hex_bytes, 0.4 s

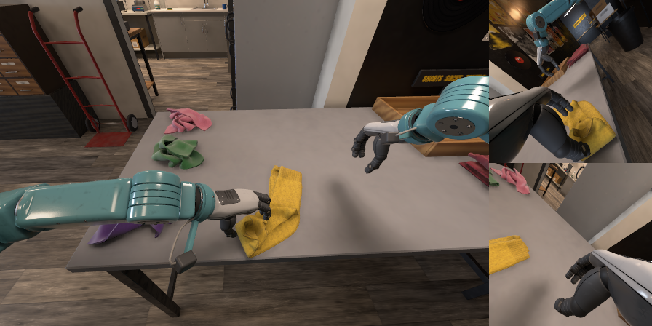R 304 327 362, 0 100 0, -1 0 100, 42, tips 15 18 124, 21 76 125, 4 75 126. L 10 391 221, 21 97 11, -87 24 -44, 66, tips 15 -6 124, 21 -87 125, 4 -87 125. Base. Head 0 43. Camera 1280, 0 68 73, 100 0 0

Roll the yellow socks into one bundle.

8008008008008008008F280080080080080080080080080080E7FE8EF74B81C8404D1800800800800800800800800800800800800800800
